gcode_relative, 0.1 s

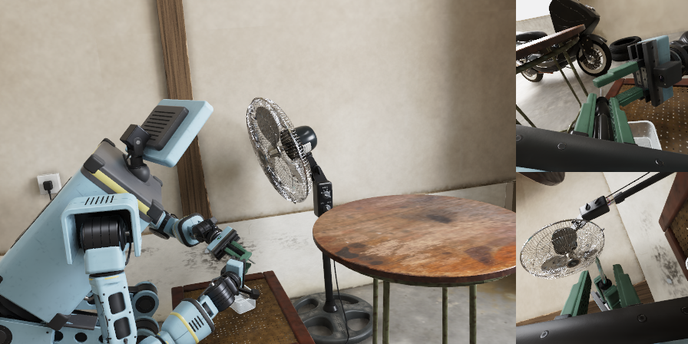R 546 -23 541, 57 82 9, -10 18 -98, 32. L 534 11 548, 50 -84 -20, -79 -36 -49, 18. Camera 333 -1392 1176, 19 95 -24, 97 -21 -8

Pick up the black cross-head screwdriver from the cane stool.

T2 G91 G1 X0.0 Y0.0 Z0.0 A0.0 B0.0 C0.0 S0.4
